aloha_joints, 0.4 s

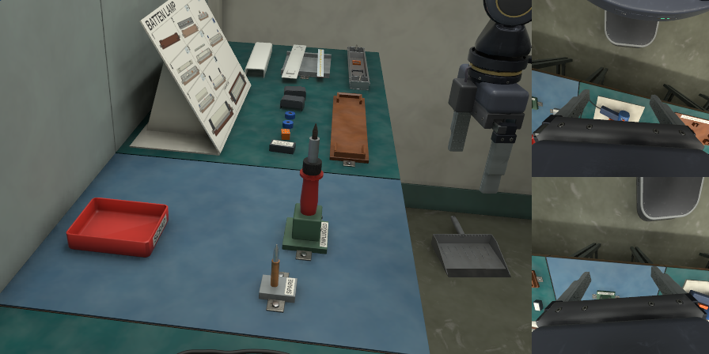R joints 22 5 -5 100 -19 66 -20, 359 -428 183, 0 0 -100, 0 100 0, 110. L joints -45 33 4 84 -15 79 54, 370 -73 251, 0 0 -100, 0 100 0, 110. Torso joints 471. Base. Camera 687 234 524, -6 -87 -48, -100 5 4
[-0.792, 0.573, 0.069, 1.465, -0.269, 1.382, 0.943, 1.00, 0.380, 0.095, -0.091, 1.751, -0.331, 1.151, -0.358, 1.00, 0.471, 0.000, 0.000, 0.000]

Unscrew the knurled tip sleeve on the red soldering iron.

[-0.791, 0.579, 0.068, 1.457, -0.269, 1.386, 0.940, 1.00, 0.382, 0.101, -0.092, 1.745, -0.328, 1.153, -0.362, 1.00, 0.471, 0.005, -0.007, -0.006]
